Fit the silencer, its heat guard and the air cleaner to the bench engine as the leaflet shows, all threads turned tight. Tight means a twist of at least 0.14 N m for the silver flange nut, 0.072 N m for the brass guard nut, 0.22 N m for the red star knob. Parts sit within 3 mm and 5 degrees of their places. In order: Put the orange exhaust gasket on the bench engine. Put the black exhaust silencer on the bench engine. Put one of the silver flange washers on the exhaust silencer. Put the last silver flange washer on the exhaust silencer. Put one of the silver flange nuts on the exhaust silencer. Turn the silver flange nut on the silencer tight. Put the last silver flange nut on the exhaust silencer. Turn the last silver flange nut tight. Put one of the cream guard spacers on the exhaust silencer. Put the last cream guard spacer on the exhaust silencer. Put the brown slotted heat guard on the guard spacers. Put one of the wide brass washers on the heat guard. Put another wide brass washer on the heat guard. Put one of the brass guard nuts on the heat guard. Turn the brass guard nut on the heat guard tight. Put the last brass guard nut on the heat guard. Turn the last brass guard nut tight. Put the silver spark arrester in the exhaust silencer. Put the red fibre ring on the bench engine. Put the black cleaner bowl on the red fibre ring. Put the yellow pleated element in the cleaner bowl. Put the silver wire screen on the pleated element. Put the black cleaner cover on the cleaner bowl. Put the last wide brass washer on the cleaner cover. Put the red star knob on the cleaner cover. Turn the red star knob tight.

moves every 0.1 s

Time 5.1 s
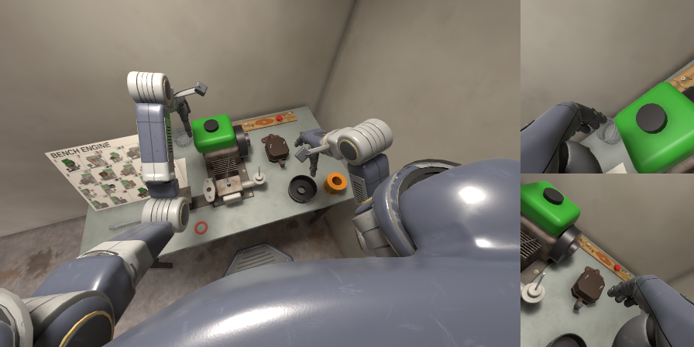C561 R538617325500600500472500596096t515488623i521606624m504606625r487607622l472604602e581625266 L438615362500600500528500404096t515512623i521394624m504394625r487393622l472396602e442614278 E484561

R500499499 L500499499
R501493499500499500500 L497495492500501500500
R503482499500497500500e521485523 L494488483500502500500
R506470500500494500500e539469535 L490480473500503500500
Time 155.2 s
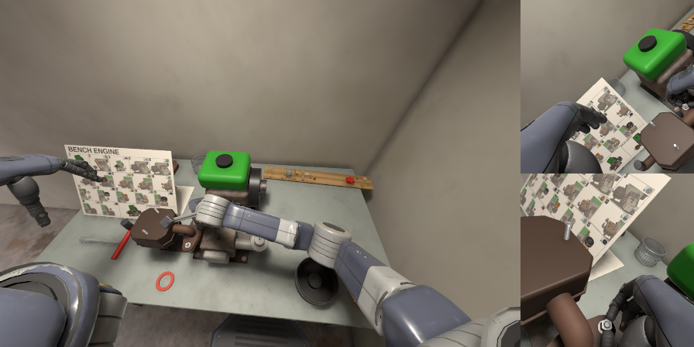C547 R446645321478597487450501587003t515534606i519560607m506543566r491540559l478540553e546614291 L400581303500600500475500403096t515512623i521394624m504394625r487393622l472396602e383589232 E505547

R499499500500461500500t501498500
R499499501500457500500
R499499501500457500500t502499500i499500501m500500505r500500504l501499505
R499498500501458501500t502502500m500500507r500500506l501499506
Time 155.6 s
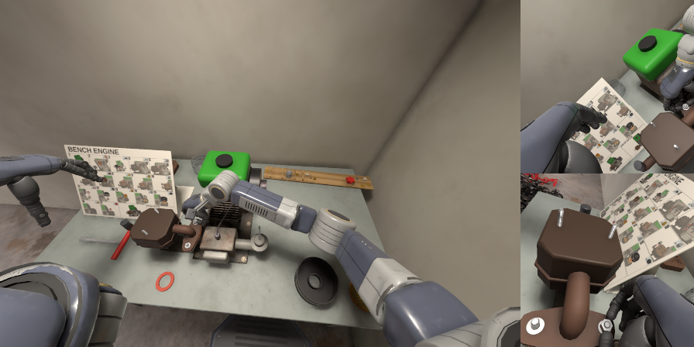C547 R446645322491597476408502540005t517532606i518561607m506543569r491540562l479539556e548607296 L400581303500600500475500403096t515512623i521394624m504394625r487393622l472396602e382589232 E505547

R499498499501459501500t502505498i500497499m500501504r499501504l500500503
R499498498500470501500t500504500i500497500m500501504r499500503l500500502
R499498498500487501500t500502499i500498499m500501501r500500501
R501499499500509500500t500505498i500497499m500500498r500500498l500500499
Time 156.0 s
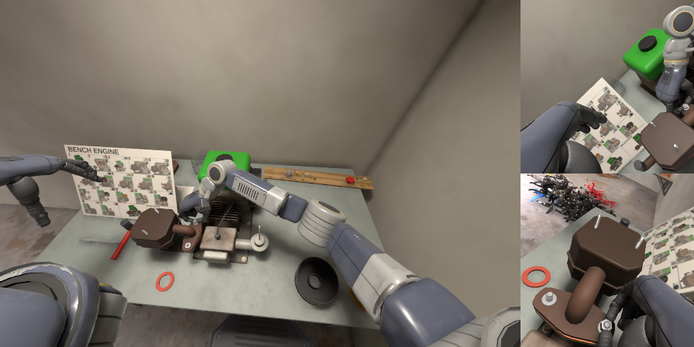C547 R446644321499597475400501508003t517533607i518559607m506544573r490540565l479539559e540601299 L400581303500600500475500403096t515512623i521394624m504394625r487393622l472396602e383589232 E505547

R502500499500530500500t501507496i501495497l501500497
R503499498501541500500m500500497r500500497e523524487
R503498497501544501500t501507497i501495498m500500497r500500497l501501498
R502498497500544501500i501494498m500500497l500500498
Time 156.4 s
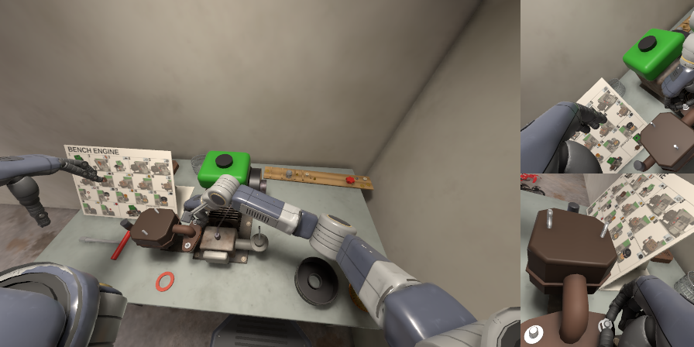C547 R446645321485597480423501563001t517535605i519558607m506544569r490540562l479540556e549610294 L400581303500600500475500403096t515512623i521394624m504394625r487393622l472396602e382589232 E505547

R501498498500542501500m500500497r500500497l500500498
R501498498501536500500t501504498i501496498m500500499r500500499l500500499
R501498498501525500500t500501499i500499499m500500501r500500501l500500501
R500498499501509500500t500499500i500502500m500500502
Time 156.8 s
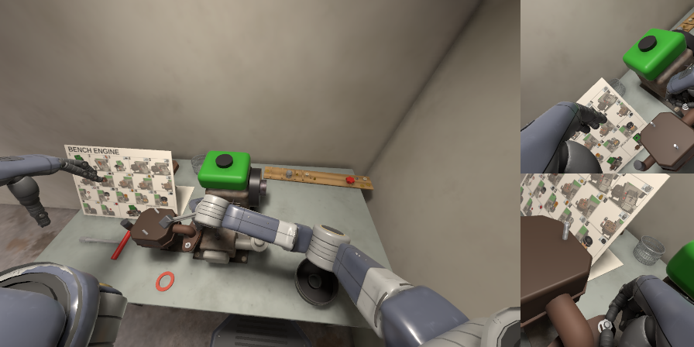C547 R446645321477597489458501591002t517534606i519558607m506544568r490540561l479540555e546615290 L400581303500600500475500403096t515512623i521394624m504394625r487393622l472396602e383589232 E505547

R499498500501483500500t500498501i499503500
R499499500500461500500t501498500i500502500
R500500501500455500500
R500499502500455500500i500500501m500500503r500500502l500500502
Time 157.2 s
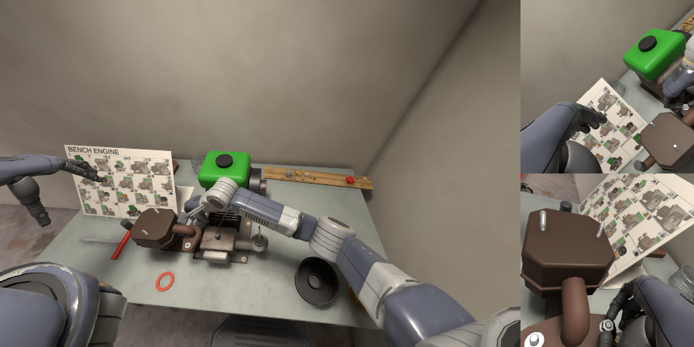C547 R446645321487597478417501556005t517532606i518561607m506544569r490540562l479540556e548611293 L400581303500600500475500403096t515512623i521394624m504394625r487393622l472396602e382589232 E505547

R499498501500456501500t501502499i500499500m500500505r500500504l500500504
R498498500500458501500t500505499i500497499m500500503r500500503l500500502
R499498499500469501500t501507497i501494497m500500498r500501498l501500498
R500498498500485501500t501508497i501494497r500500497l501501497
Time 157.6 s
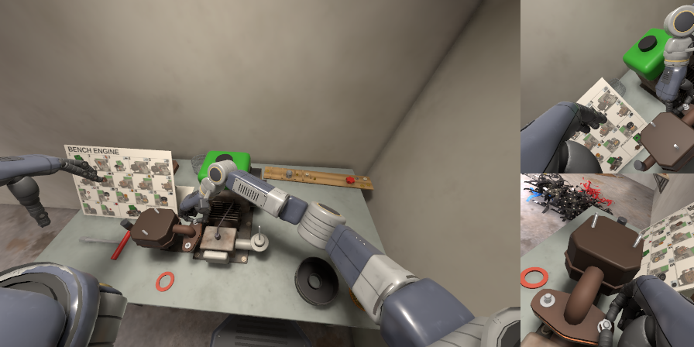C547 R446645321499597474400501506002t518534606i518558606m507544571r490540563l479540557e541603298 L400581303500600500475500403096t515512623i521394624m504394625r487393622l472396602e383589232 E505547

R501499499501507501500i501495498m500500497r500500497
R502499498501528500500m500500497r500500497l500500498
R503500497500540500500i501495498m500500497l500500498e522523488
R503500497500544500500t501507496m500500497r500500497l500500498
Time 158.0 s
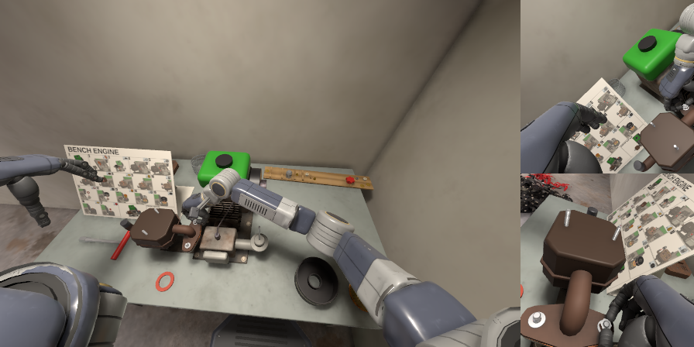C547 R446645321489597477412501547001t518535606i519559607m507544567r490540560l479540554e546608295 L400581303500600500475500403096t515512623i521394624m504394625r487393622l472396602e382589232 E505547

R502499497500544500500i501494497m500500497r500501497l500501498
R501498498500542501500t501507497i501493497m500500497l500501498
R500498498501538501500t501505498i501495498m500500498l500500499
R500498498501528501500t500502499i500499499m500500501r500499501l500499501
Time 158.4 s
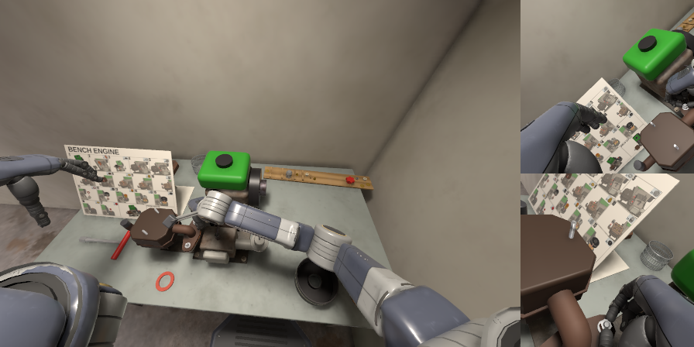C547 R446645321478597488453501588002t517534606i519558607m507544564r490541557l478541552e546615290 L400581303500600500475500403096t515512623i521394624m504394625r487393622l472396602e382589232 E505547

R500498499501516500500t500499500i500501500m500500502
R500498499501507500500t501498500i500503500
Rt501498500
hold
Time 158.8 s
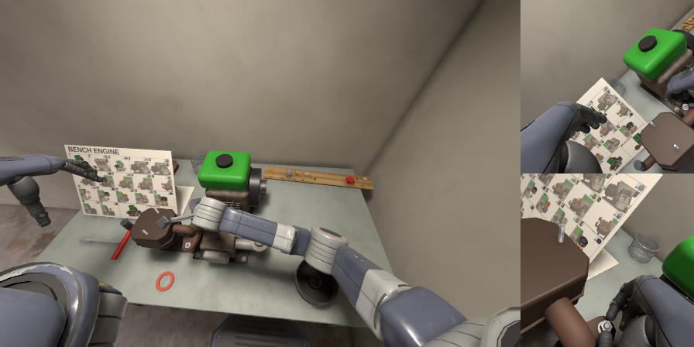C547 R446644321477597490462500592005t517532606i518561607m507544566r490540559l478540554e544616288 L400581303500600500475500403096t515512623i521394624m504394625r487393622l472396602e383589232 E505547

hold
R500500500500480500500
R500500500500460499500t500500499
R500499502500454500500i500501500m500500502r500500502l501500502
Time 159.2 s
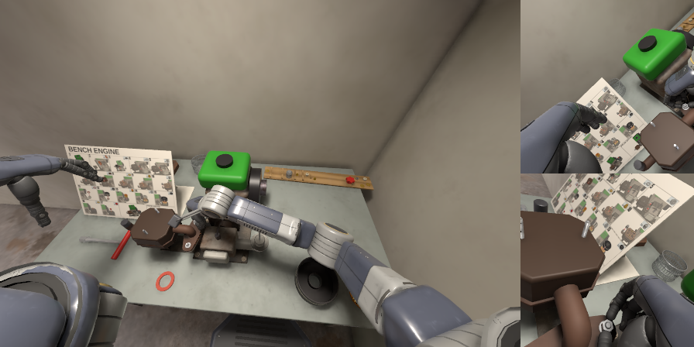C547 R446645321483597482430501571006t518532606i518561607m507544566r490540559l478540554e547614291 L400581303500600500475500403096t515512623i521394624m504394625r487393622l472396602e383589232 E505547

R499499501500455500500t499500500m500500503
R499498501500456501500t500501501i499500500m500500508r500500507l501499506
R499498500500457501500t500503500i500497499m500500505r500500505l500499504
R499498499500466501500t501506498i501494498m500500501r499501501l500500501
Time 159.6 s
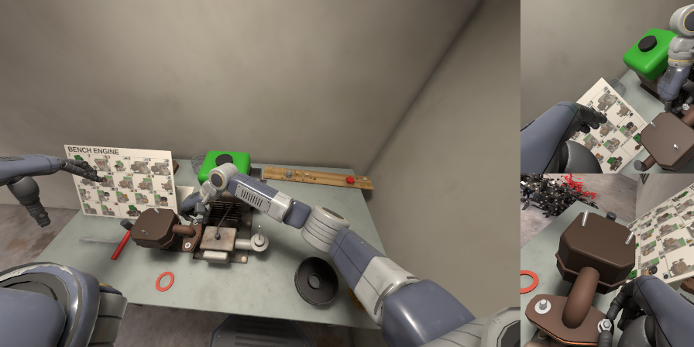C547 R446645322497597475401501515004t518533606i518561607m507543573r491540565l479539559e543605297 L400581303500600500475500403096t515512623i521394624m504394625r487393622l472396602e383589232 E505547

R499498498500482501500t501507497i502493497m500500497r500500497l500500497
R501499499500502501500i501495498
R503500499500524500500t500508497i500495498m500500497r500500497l501501498
R503500498500539499500i500495498m500500497r500500497l501501498
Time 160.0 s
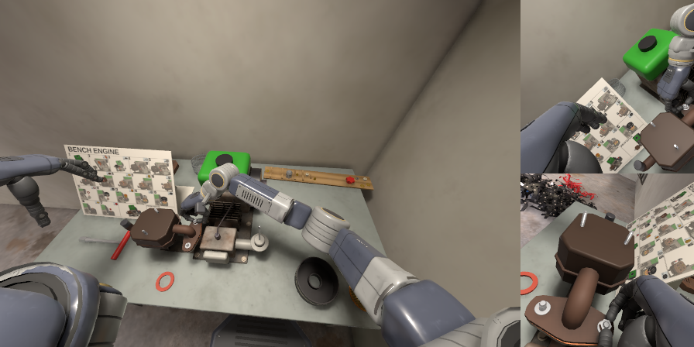C547 R446644322493597475405501530002t518534606i518559607m507543569r490540561l479540555e544606297 L400581303500600500475500403096t515512623i521394624m504394625r487393622l472396602e383589232 E505547

R503500498500544500500i501494498m500500497l501501498
R502500498500544500500t501507496m500500497r500501497l500500498
R502500498500542500500m500500497l500500498e499512490
R501499498501539500500t501506497i501495498
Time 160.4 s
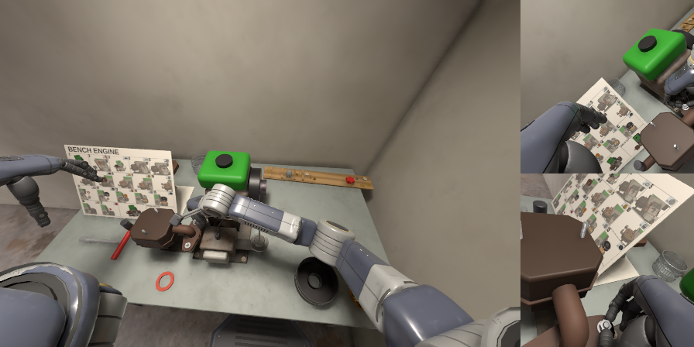C547 R446644322480597485442501581002t517534606i519558607m507543565r491541558l479540553e548613292 L400581303500600500475500403096t515512623i521394624m504394625r487393622l472396602e382589232 E505547

R500499498501529500500t500502499i500498499m500500501r500499500l501500500
R500499498500515500500t500499500i500501500r500499501l500500501
R500500499500489500500t500498500i499503500
R499500500500465499500r500500501l500500501
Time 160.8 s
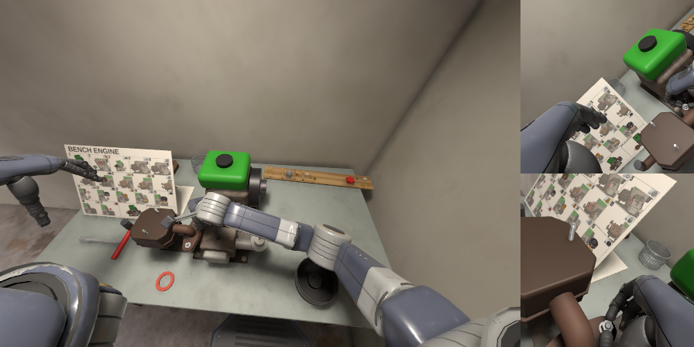C547 R446644321479597486444500583004t517533606i518560607m507543567r491540559l479540553e546615290 L400580303500600500475500403096t515512623i521394624m504394625r487393622l472396602e383589232 E505547

R500500502500456499500i500502500
R500500502500455500500i500501500
R499499501500456501500t501501500m499500508r499500507l500499506
R499498500500457501500t501504498i500497499m500500507r499500506l500499505
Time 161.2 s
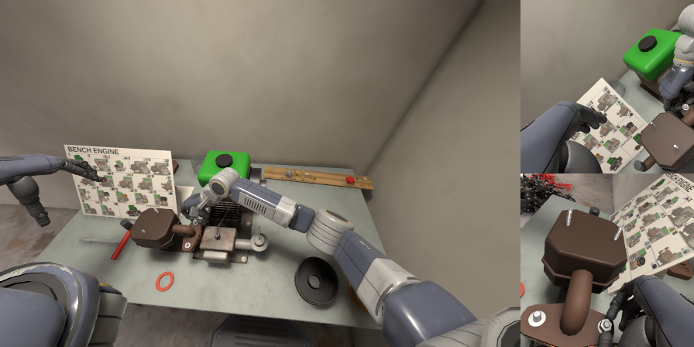C547 R446645322493597476405501531005t517532606i518562607m506543571r490540563l479539557e546607296 L400580303500600500475500403096t515512623i521394624m504394625r487393622l472396602e382589232 E505547

R499498499500464501500t501506497i500495498m500500502r499501502l500500502
R499498498500480501500t501508496i501493497m500500497r500500497l501501497
R500499498500500500500t501507497r500500497l501501497
R502499499501523500500i501495498m500500497r500500497l501501498e518509498
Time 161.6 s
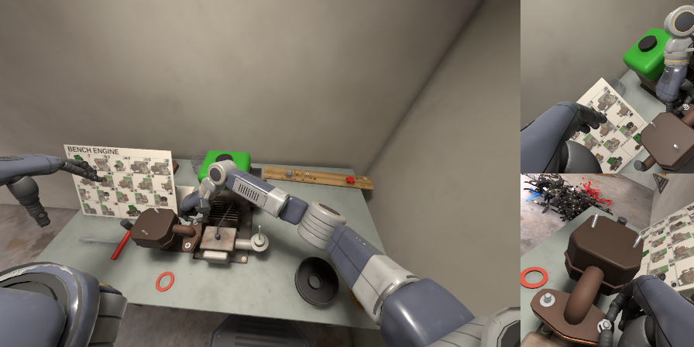C547 R446644322498597475401501514002t518534606i518558606m506543570r490540561l479540556e541603298 L400581303500600500475500403096t515512623i521394624m504394625r487393622l472396602e383589232 E505547

R503499498501538500500m500500497r500500497l500500498e524522489
R503499497500543500500t501508497m500500497l500500498
R502499497500544500500i501494498m500500497r500501497l500500498
R501499497500543501500m500500497l500501498
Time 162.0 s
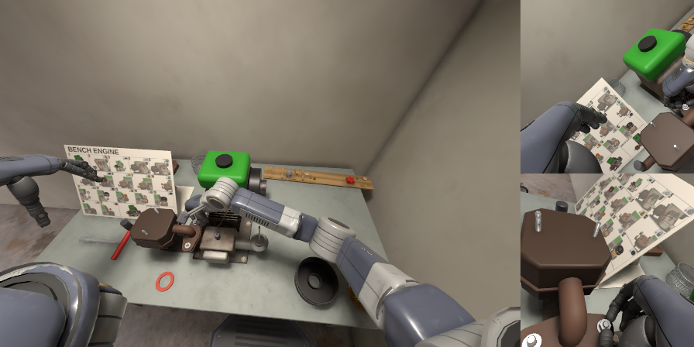C547 R446644322483597482429501570002t517534606i518559607m506543566r490541558l478540553e548612293 L400581303500600500475500403096t515512623i521394624m504394625r487393622l472396602e382589232 E505547

R500499497501540501500t501506497i501495498
R500499498501530500500t500503499i500498499m500500501r500499500l501500500
R499499498500517500500t501500500i500501500r500499501l500499501
R499499499500493500500t501498500i500502500
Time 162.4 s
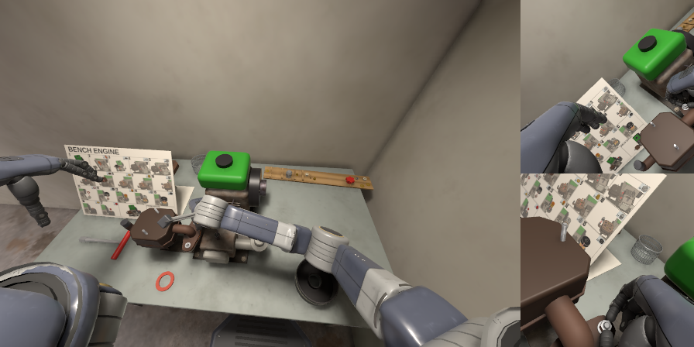C547 R446644321477597488457501590003t516534606i518559607m506543566r490540558l478540553e545615289 L400581303500600500475500403096t515512623i521394624m504394625r487393622l472396602e382589232 E505547

R499500500500467500500t501498500i500503500r500500501
R500500501500456500500
R500499502501455500500
R499499501501456500500t500501500m500500508r500500507l501499506
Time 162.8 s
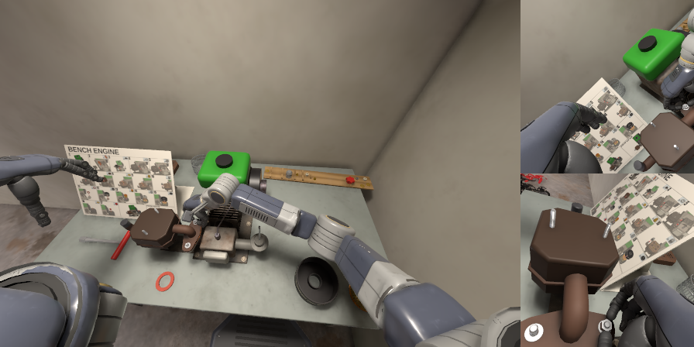C547 R446645322489597478412501547006t517532607i518562607m506543566r490540559l478540554e548610294 L400581303500600500475500403096t515512623i521394624m504394625r487393622l472396602e382589232 E505547

R498499500500458501500t500503498i500497499m500500507
R498498499500464501500t501506497i501495498m500501503r500501503l501500502
R499498498500478501500t501508496i501493497m500500497r500500497l501501497
R501498498500497501500r500500497l501500497
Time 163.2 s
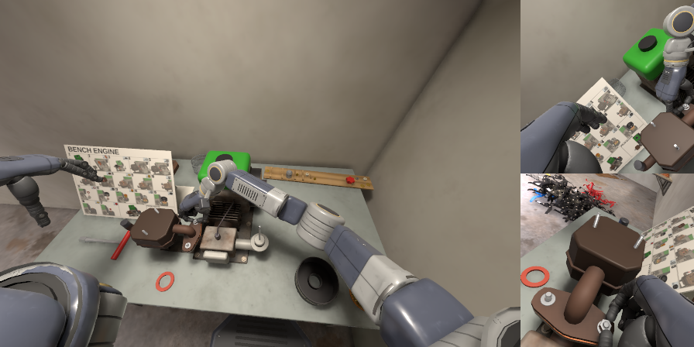C547 R446645322499597474400500506003t517533606i519558606m506543570r490540562l479540556e540603298 L400581303500600500475500403096t515512623i521394624m504394625r487393622l472396602e383589232 E505547

R502499499500520500500t501508497m500500497r500500497l501500498
R503499498500537499500t501508497i501495498m500500497r500500497l500500498
R503499497501543500500m500500497
R502500497501544501500i501494498m500500497r500501497l500500498
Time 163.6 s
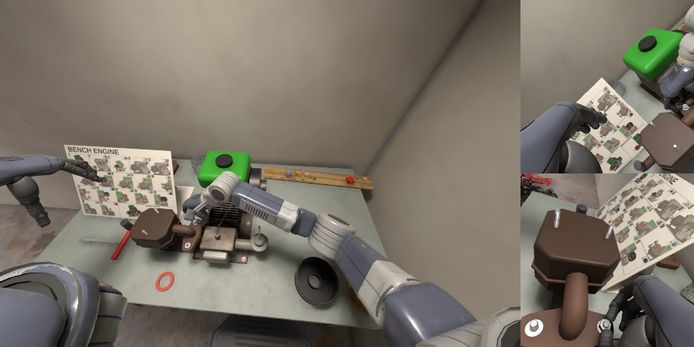C547 R446645322486597479418501557002t517534606i519559607m506543566r490540559l479540554e547610294 L400581303500600500475500403096t515512623i521394624m504394625r487393622l472396602e382589232 E505547

R501499497500543501500t502508496m500500497l500501498e501513489
R501499497500540500500t502507497
R500499498500531500500t501503499i501498499m500501500r500499500l501500500
R499499498501519500500t500499500i500501500m500500502r500499501l500499501
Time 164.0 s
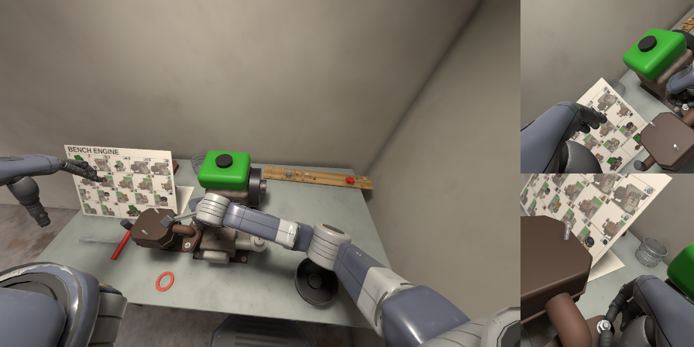C547 R446644322477597489457501590002t516534607i519558607m506544565r491540558l479540553e546614290 L400581303500600500475500403096t515512623i521394624m504394625r487393622l472396602e382589232 E505547

R499500499501495500500t500498500i500502500
R499500500500470500500i499503500
R500500501500458500500i500502500
R500500501500456500500
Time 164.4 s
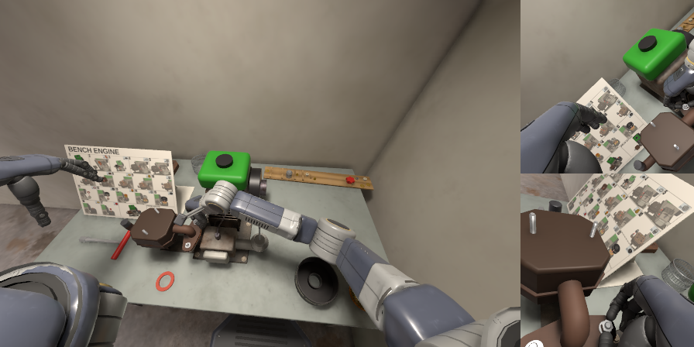C547 R446645321485597480422501563006t516532607i518561607m506543566r491540559l478539553e548612292 L400581303500600500475500403096t515512623i521394624m504394625r487393622l472396602e382589232 E505547

R499499501500457500500t501504500i500497501m500500508r499500507l500500506
R499498500500458500500t502503499i500499500
R499498499500461501500t501505497i500496498m500501504r500501504l501500503
R499498499500475502500t501507496i501495497m500500497r500501498l501501498
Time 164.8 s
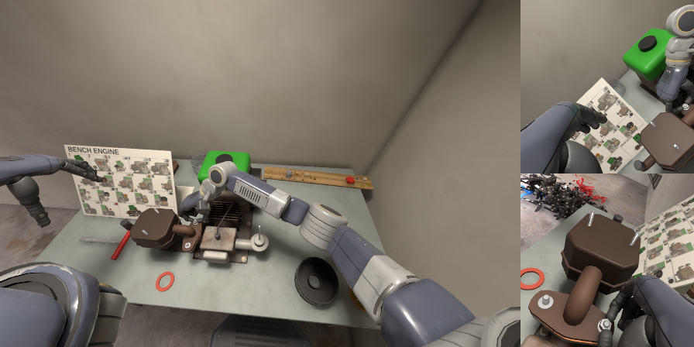C547 R446645322498597474400501509003t517534606i518559607m507543573r490540565l479539558e542603298 L400581303500600500475500403096t515512623i521394624m504394625r487393622l472396602e383589232 E505547

R499498498500493501500i501495497m500500497
R501499499501516500500t501508497i501495498m500500497r500500497
R502500498501535499500m500500497r500500497l500500498
R503500497500543500500m500500497l500500498e519525485
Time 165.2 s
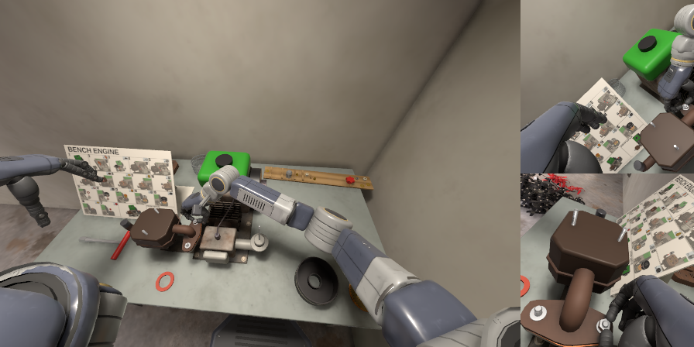C547 R446645322491597476408501539002t516534606i519558607m507543568r490540561l479540555e545606297 L400581303500600500475500403096t515512623i521394624m504394625r487393622l472396602e382589232 E505547

R502500496500544501500t502508496i501495498m500500497r500500497l500501498
R501499497500543501500m500500497r500501497l500501498
R500499497501541500500m500500497l500501498
R499498497501534500500t501504498i500498499m500500499r500500499l500500499
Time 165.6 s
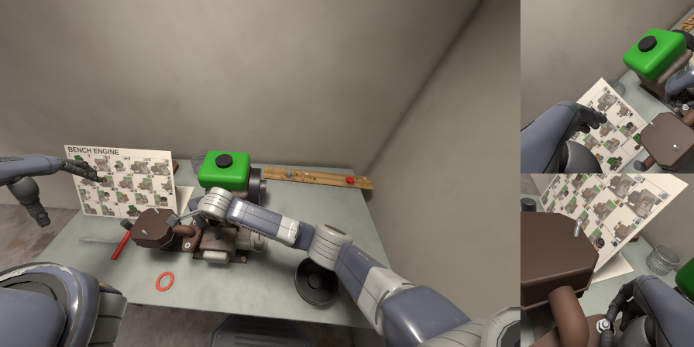C547 R446645322479597486448501585001t516534606i519558607m507543565r490541558l478541552e546615290 L400581303500600500475500403096t515512623i521394624m504394625r487393622l472396602e382589232 E505547

R499498497501523501500t500501500i500501500m500500502r500499502l500499501
R498498499501501501500t501499500i500502500
R498499500500475500500t501497500i500503500
R499500501500459500500
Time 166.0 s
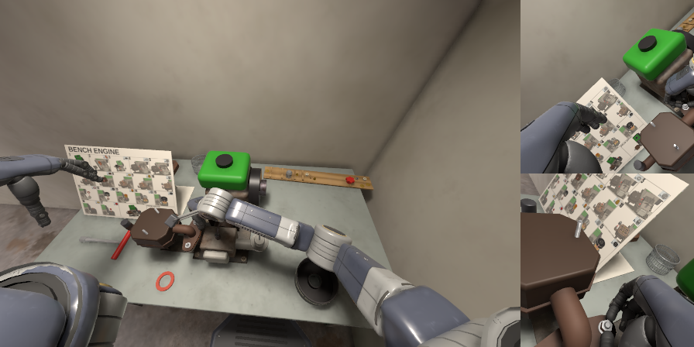C547 R446645322482597483437502577004t516532606i519560607m507543567r490540560l478540554e546615290 L400581303500600500475500403096t515512623i521394624m504394625r487393622l472396602e382589232 E505547

R499499501501455501500
R499498500501456501500t502500500i500498501m500500508r500500506l501499506
R499498499500457500500t502502500i500500501m500500507
R498498498500459501500t502505498i500497499m500500504r500501503l501500503
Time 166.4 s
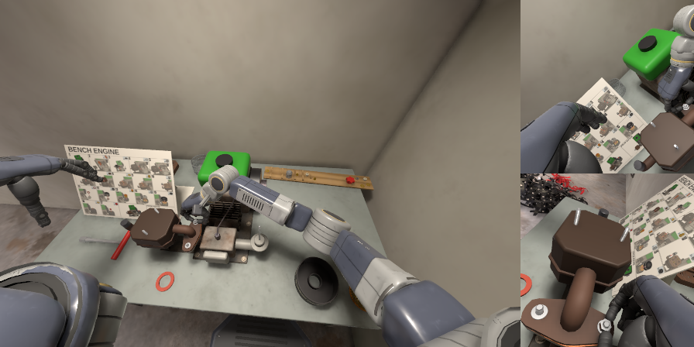C547 R446645322494597476404502529005t517532606i519560607m507543573r490540564l479539558e544607296 L400581303500600500475500403096t515512623i521394624m504394625r487393622l472396602e382589232 E505547

R499498498500473502500t500503500i499500500m500501502r500500502l500500502
R500498499500491501500t500503499i500497499m499500500r500500501l500501500
R502499499500514500500t500505498i500496499m500500497r500500498l500500498
R503500499501533499500t501508496i501494497e525516495
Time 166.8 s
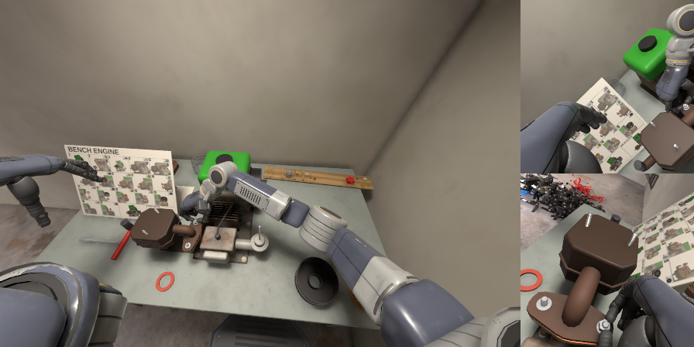C547 R446645322495597475403501522002t517534606i519558607m506543572r490540564l479540558e542605297 L400581303500600500475500403096t515512623i521394624m504394625r487393622l472396602e383589232 E505547

R503500497500541500500t501507497m500500497l501500497
R502500497500543501500t501507497i501494497m500500497r500500497l501501498
R501500497500542501500i501493497m500500497l501501498
R501499497500540500500m500500497r500500497l500500498
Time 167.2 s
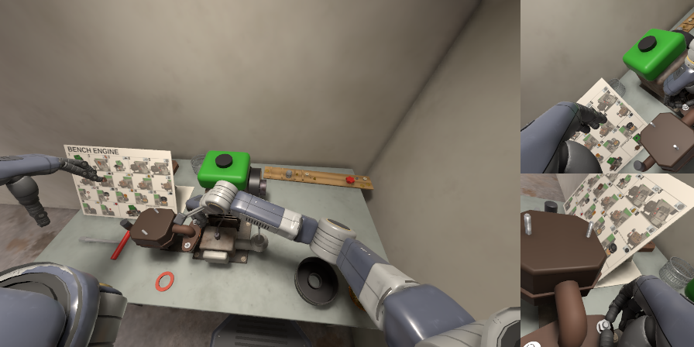C547 R446644322481597483435500576001t516534606i518558607m507543568r490540561l479540555e548612292 L400580303500600500475500403096t515512623i521394624m504394625r487393622l472396602e382589232 E505547

R500499497500535500500t501504498i501496498m500500499r500500499l500500499
R500499498501524500500t500501499i500499499m500500501r500500501l500500501
R499500498501513500500t501499500i500501500m500500502
R499500499t501497501i500503500
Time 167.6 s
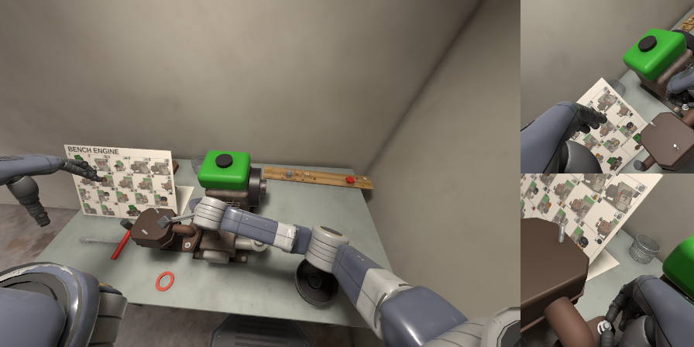C547 R446644322476597490462500592003t516533606i518558607m507543568r491540561l479540555e545615289 L400580303500600500475500403096t515512623i521394624m504394625r487393622l472396602e382589232 E505547

R500500499500501499500
Rt501498500
hold
R501499500500493500500t500499499
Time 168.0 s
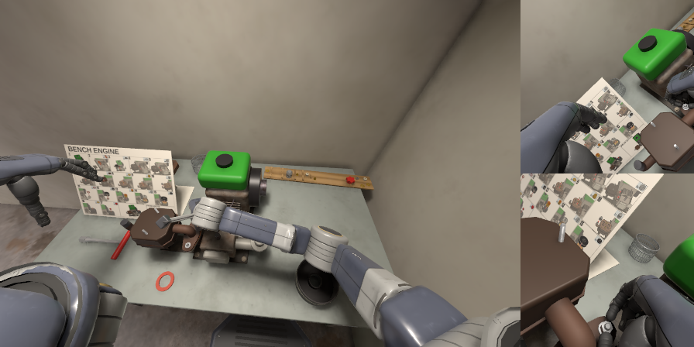C547 R446644321477597490460500592006t517531606i519561607m506543569r491540562l479540556e544615289 L400580303500600500475500403096t515512623i521394624m504394625r487393622l472396602e383589232 E505547

R501499500500474500500t500500499e513492509
R501500500500459500500i499501500m500500501r500500501l500500501
R500500501500456500500t500501500i499502500m500500503r500500502l500500502
R499499501500457500500t501500501i500500501m500500505r500500504l500499504
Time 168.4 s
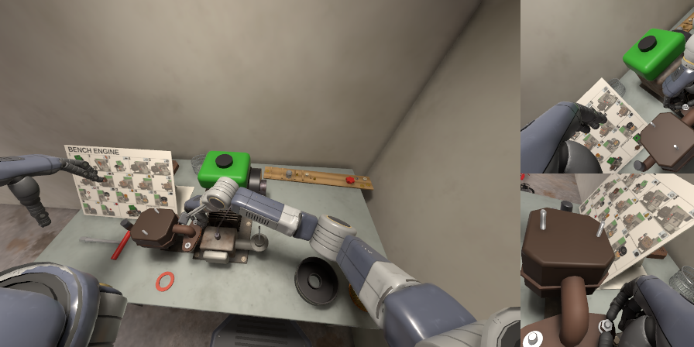C547 R446645322487597479417501555007t517531606i518562607m507543571r491540563l479540557e548611294 L400581303500600500475500403096t515512623i521394624m504394625r487393622l472396602e382589232 E505547

R499498500500458500500t501504501i501497501
R499499499500458501500t501505500
R499499499500468501500t500503499i500498499
R499498499500485501500t500504498i500496497m500500498r499500498l500500498
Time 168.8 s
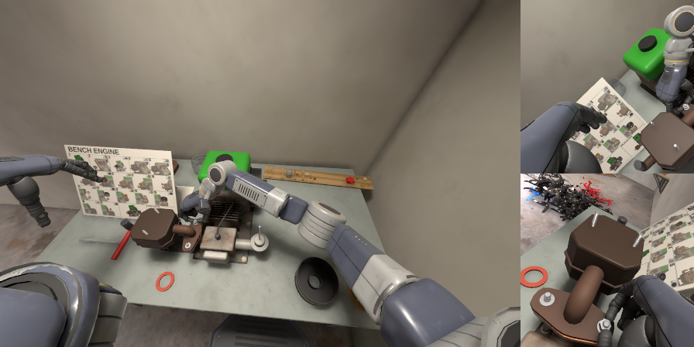C547 R446645322499597475400501509003t518534607i519559608m506543574r491540566l479539560e541602298 L400581303500600500475500403096t515512623i521394624m504394625r487393622l472396602e383589232 E505547

R501499498500507501500t501507496i501494496m500500497r500500497
R503499498500529500500i501494497m500500497l501500497
R503499498500540500500t501508496m500500497r500500497l501501497e521524487
R503499498500543500500m500500497r500500497
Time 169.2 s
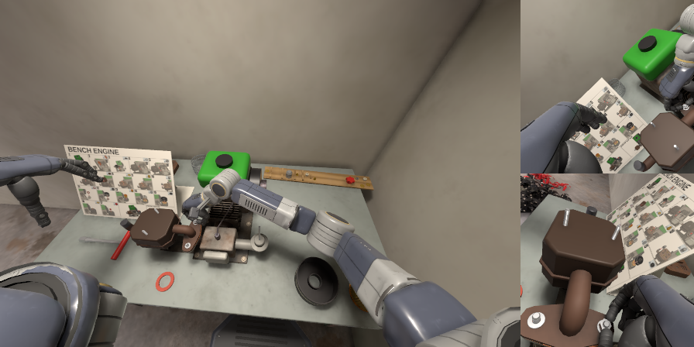C547 R446645322488597477412501548001t518535606i518558607m507543570r490540562l479540556e547608295 L400581303500600500475500403096t515512623i521394624m504394625r487393622l472396602e382589232 E505547

R502499497500544500500t501507497i501494497m500500497l500500498
R501499498501542500500i501493497m500500497r500500497l500500498
R501498498501537500500t501505498i501495498r500500498
R500498498500526500500t500502499i500499499m500500501r500500501l500501500
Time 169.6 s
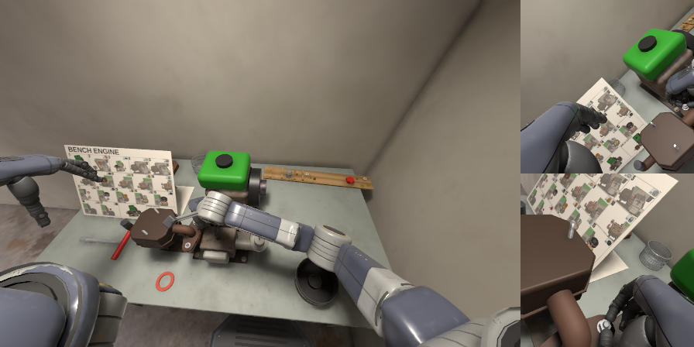C547 R446645322478597488453500588002t517534606i518558608m507543567r490540559l479540554e546615289 L400581303500600500475500403096t515512623i521394624m504394625r487393622l472396602e382589232 E505547

Rt500499500i500501500l500500501
R499500500501485500500t501498500i500503500
R499500501501462500500i500503500
R500500501500455499500t501498500
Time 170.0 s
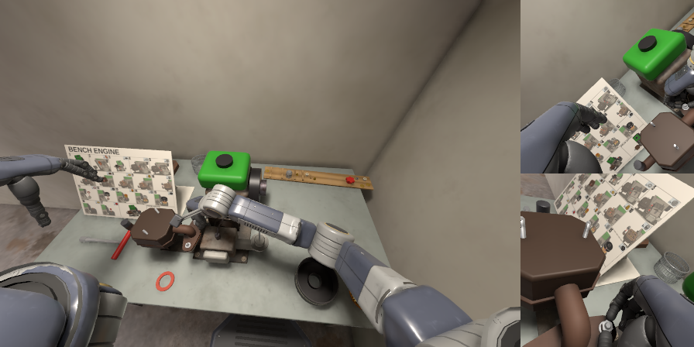C547 R446645322483597482429501570005t518532607i518561607m507543569r490540561l479540555e548614291 L400581303500600500475500403096t515512623i521394624m504394625r487393622l472396602e382589232 E505547

R500500501500455499500
R499499501500456500500t500502499i500499500m500500506r500500505l500499505
R498498500500458501500t500505498i500497499m500500504r500500504l500499504
R499498499500468501500t501507497i501494497m500501500r499501500l501500500
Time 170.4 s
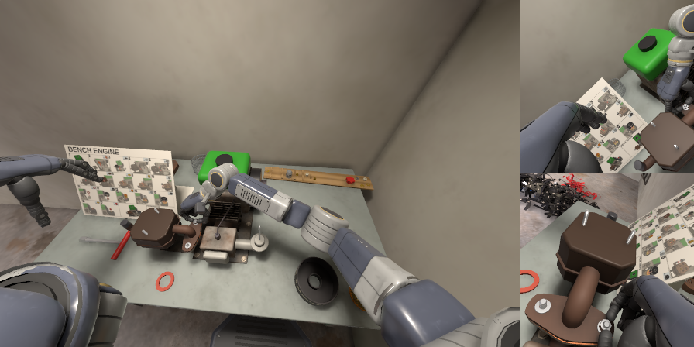C547 R446645322497597475401501514003t518533606i518560607m507543573r491540565l478539559e543605297 L400581303500600500475500403096t515512623i521394624m504394625r487393622l472396602e383589232 E505547

R500498499500483501500t501508497i501494497m500500497r500500497
R501499499500504501500m500500497r500500497
R502499499500526500500m500500497r500500497l500500498
R503500498500540500500i501495498m500500497l500500498
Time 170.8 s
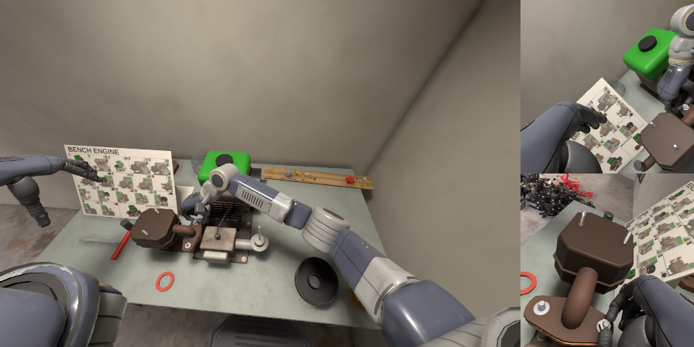C547 R446645322495597475403501523002t518534606i519559606m507544569r490540561l479540556e544606296 L400581303500600500475500403096t515512623i521394624m504394625r487393622l472396602e383589232 E505547

R503500498500543500500t500507496m500500497r500500497l500500498
R502500497500542500500i501494498m500500497r500501497l500501498
R501499497501541500500m500500497l500501498e499511490
R501499498501539500500t501506497i501495498
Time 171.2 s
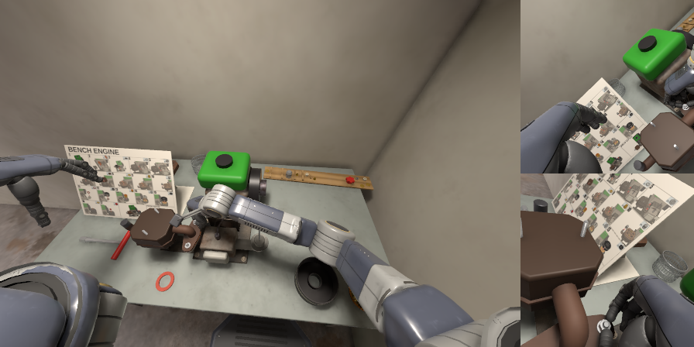C547 R446645322480597485442500581002t517534606i519558607m507544565r490541558l478541553e548613292 L400581303500600500475500403096t515512623i521394624m504394625r487393622l472396602e382589232 E505547

R500499498500529501500t500503499i500498499m500500501r500499500l500499500
R500499499500515501500t501500500i500501500m500500502r500499501l500499501
R499499500500490500500t501498500i500503500
R499500501500466499500r500500501
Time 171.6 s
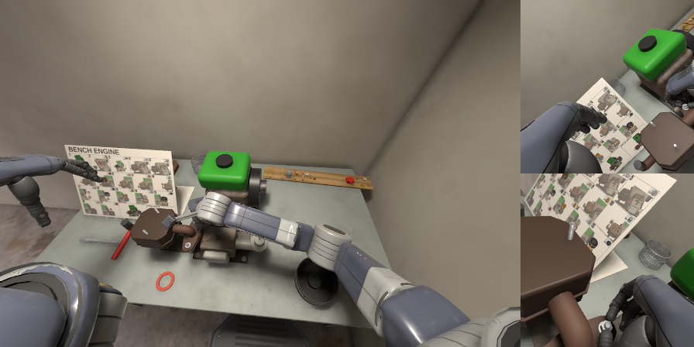C547 R446645322479597485444501583004t517533606i519560607m507544566r490540559l478540553e546615290 L400581303500600500475500403096t515512623i521394624m504394625r487393622l472396602e383589232 E505547

R500500501501457499500
R500500501501456500500
R499499501500457500500i499499501m499500508r500500507l501499506
R498498500500458501500t500503499i500499500m499500507
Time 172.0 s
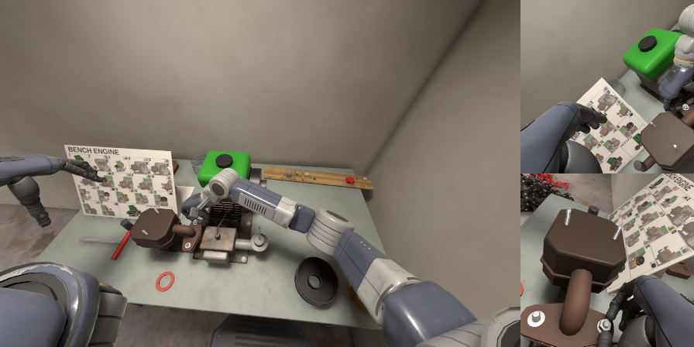C547 R446645322493597476405501532005t518532606i518561607m506543570r491540562l479539556e546607296 L400581303500600500475500403096t515512623i521394624m504394625r487393622l472396602e382589232 E505547

R498498499500464501500t500506498i500496499m500500503r499501503l501500503
R500498499500479501500t500509497i501493497m500500497r500500497l500501498
R501499498500497501500r500500497l501500497
R502500499500520500500m500500497r500500497l501500497e516509498
